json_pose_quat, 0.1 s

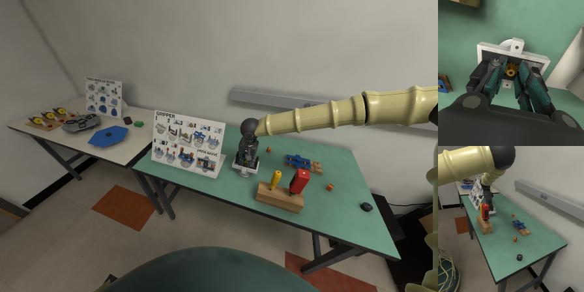R 673 20 94, 17 -2 -99, 16 99 1, 26. Base. Camera 132 22 658, 72 20 -66, 26 -97 0
{"arm": {"position": [0.673, 0.020, 0.094], "rotation": [0.085, 0.082, 0.993, -0.004], "gripper": 0.026}, "base": [0.000, 0.000, 0.000]}

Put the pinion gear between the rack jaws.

{"arm": {"position": [0.674, 0.019, 0.103], "rotation": [0.086, 0.082, 0.993, -0.004]}}
